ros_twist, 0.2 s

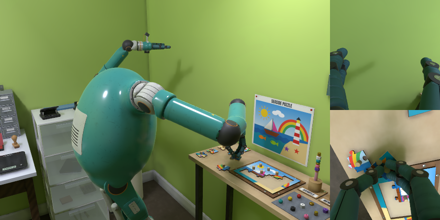R 436 -312 63, 0 0 -100, 98 -18 0, 2, tips 0 -10 145, 12 9 147, -12 10 147. L 451 348 533, 96 -27 -7, -27 -96 2, 126, tips 0 75 145, 12 -74 147, -12 -74 147. Base. Camera -451 -1201 650, 48 83 -28, 86 -50 -3

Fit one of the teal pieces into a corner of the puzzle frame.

right_twist: {linear: {x: -0.008, y: -0.047, z: 0.001}, angular: {x: 0.02, y: 0.03, z: 1.32}}
right_gripper: {position: 0.000}
right_thumb: {thumb_x: 0.000, thumb_y: 0.000, thumb_z: 0.000}
right_index: {index_x: 0.000, index_y: 0.000, index_z: 0.000}
right_middle: {middle_x: 0.000, middle_y: 0.000, middle_z: 0.000}
left_twist: {linear: {x: 0.000, y: 0.000, z: 0.000}, angular: {x: 0.00, y: 0.00, z: 0.00}}
left_gripper: {position: 0.126}
left_thumb: {thumb_x: 0.000, thumb_y: 0.000, thumb_z: 0.000}
left_index: {index_x: 0.000, index_y: 0.000, index_z: 0.000}
left_middle: {middle_x: 0.000, middle_y: 0.000, middle_z: 0.000}
cmd_vel: {linear: {x: 0.000, y: 0.000}, angular: {z: 0.00}}
